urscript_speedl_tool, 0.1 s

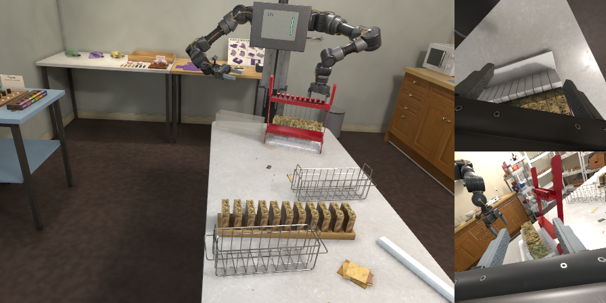R 83 405 1804, 87 5 -50, -49 24 -84, 70. L 579 550 1829, 0 100 1, 65 1 -76, 110. Base. Camera 750, 3 44 90, 100 -7 0

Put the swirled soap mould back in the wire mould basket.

speedl(in_tool([-0.001, -0.004, -0.010, 0.00, 0.00, 0.00]), a=5) # right
rq_move(93) # right
speedl(in_tool([0.000, 0.000, 0.000, 0.00, 0.00, 0.00]), a=5) # left
rq_move(0) # left
set_base([0.000, 0.000, -0.30])
